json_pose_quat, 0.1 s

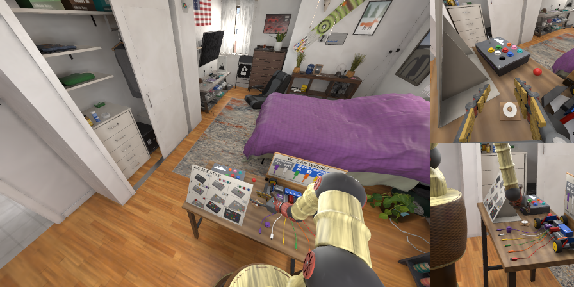R 566 -91 98, 65 50 -57, 61 -79 0, 60. Base. Camera 62 188 1022, 76 0 -65, 0 -100 0
{"arm": {"position": [0.566, -0.091, 0.098], "rotation": [0.151, -0.839, -0.286, -0.437], "gripper": 0.060}, "base": [0.000, 0.000, 0.000]}

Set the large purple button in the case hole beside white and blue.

{"arm": {"position": [0.516, -0.114, 0.092], "rotation": [0.126, -0.859, -0.238, -0.436]}, "base": [0.000, 0.000, -0.001]}
